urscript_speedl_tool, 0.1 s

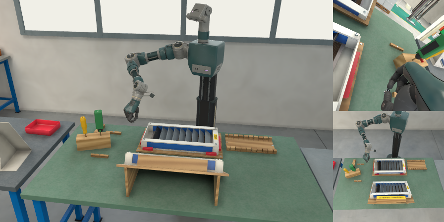R -203 838 1583, -1 100 1, -51 1 -86, 0, tips 18 35 106, 19 56 107, 7 45 65, -10 43 57, -22 42 52. Base. Camera 926, 0 43 90, 100 0 0

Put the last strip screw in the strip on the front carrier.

speedl(in_tool([0.163, -0.135, -0.024, -0.01, -0.07, -0.34]), a=5)
rq_move(255)
set_thumb([0.000, 0.000, 0.000])
set_index([0.000, 0.000, 0.000])
set_middle([0.000, 0.000, 0.000])
set_ring([0.000, 0.000, 0.000])
set_little([0.000, 0.000, 0.000])
set_base([0.000, 0.000, 0.00])
